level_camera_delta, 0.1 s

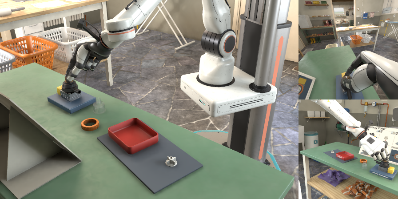R -305 465 1064, -58 79 -19, -32 0 95, 1, tips 21 49 176, 23 79 178, 9 63 90, -14 59 81, -31 59 73. Camera 1355, -1 47 88, 100 2 0

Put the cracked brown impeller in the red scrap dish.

R500500499500500500499t501512496i503485494m500501499r500503499l501500499
